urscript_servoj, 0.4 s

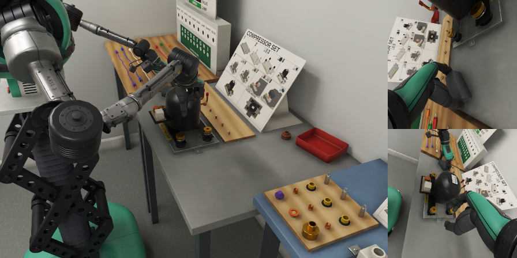R joints 17 61 -22 119 79 -65 -27, 400 -201 986, 0 0 -100, 48 88 0, 34, tips 15 22 124, 24 71 125, 6 71 125, -10 40 66, -21 39 59. L joints 32 58 -59 100 47 -33 -16, 483 232 837, 27 21 -94, -59 81 1, 82, tips 15 1 125, 24 -96 126, 6 -96 125, -10 -40 65, -22 -39 59. Torso joints 358. Base. Camera 109 -1034 1485, 30 78 -55, 93 -36 -1
servoj([0.2906, 1.0700, -0.3865, 2.0810, 1.3843, -1.1415, -0.4711]) # right
rq_move(166) # right
set_thumb([0.015, 0.022, 0.124]) # right
set_index([0.024, 0.071, 0.125]) # right
set_middle([0.006, 0.071, 0.125]) # right
set_ring([-0.010, 0.040, 0.066]) # right
set_little([-0.021, 0.039, 0.059]) # right
servoj([0.5561, 1.0105, -1.0313, 1.7377, 0.8188, -0.5769, -0.2783]) # left
rq_move(38) # left
set_thumb([0.015, 0.001, 0.125]) # left
set_index([0.024, -0.096, 0.126]) # left
set_middle([0.006, -0.096, 0.125]) # left
set_ring([-0.010, -0.040, 0.065]) # left
set_little([-0.022, -0.039, 0.059]) # left
set_torso([0.358])
set_base([0.000, 0.000, 0.0000])

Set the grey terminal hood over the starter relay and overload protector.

servoj([0.2890, 1.0713, -0.3854, 2.0820, 1.3850, -1.1405, -0.4713]) # right
rq_move(167) # right
servoj([0.5877, 1.0942, -0.9953, 1.9061, 0.8582, -0.6758, -0.2480]) # left
rq_move(81) # left
set_thumb([0.015, -0.019, 0.126]) # left
set_index([0.023, -0.086, 0.127]) # left
set_middle([0.006, -0.084, 0.125]) # left
set_ring([-0.010, -0.040, 0.061]) # left
set_little([-0.021, -0.040, 0.055]) # left
